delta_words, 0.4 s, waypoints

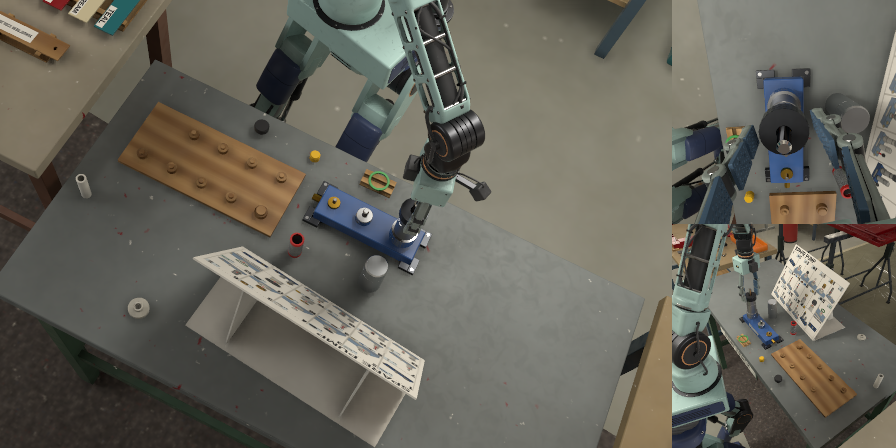R 315 1328 628, -1 100 1, -22 0 -97, 64. Base. Camera 1495, 11 91 40, 99 -12 0

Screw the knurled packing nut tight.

R right 0 tipaway 1 ccw 55
